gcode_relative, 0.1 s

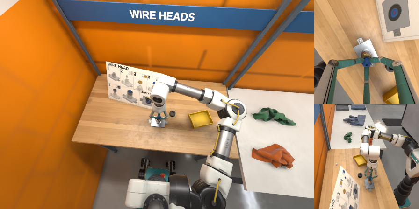R 451 19 105, 0 0 -100, 55 -84 0, 19, tips 0 -15 199, 13 8 199, -15 8 199. Base. Head 5 62. Camera 126 1 905, 46 4 -89, 9 -100 0

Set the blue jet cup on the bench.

G91 G1 X-1.0 Y-15.1 Z1.5 A0.0 B0.0 C0.0 S3.8
